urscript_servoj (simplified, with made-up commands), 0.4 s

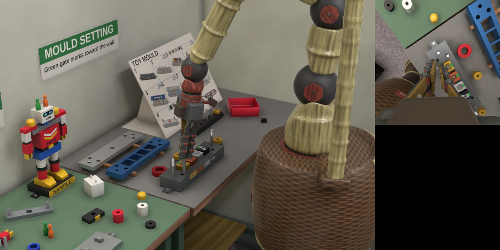R joints 9 -6 46 115 15 21 -62, 425 -38 121, 10 7 -99, 62 -78 0, 9. Torso joints 343. Base. Camera 149 1698 1017, 14 -90 -42, -99 -15 0
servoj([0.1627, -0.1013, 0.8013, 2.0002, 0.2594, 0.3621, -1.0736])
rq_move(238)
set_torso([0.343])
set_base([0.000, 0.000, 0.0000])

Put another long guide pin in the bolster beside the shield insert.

servoj([0.1633, -0.0968, 0.8062, 1.9965, 0.2655, 0.3588, -1.0788])
rq_move(255)
set_base([0.000, 0.000, 0.0001])
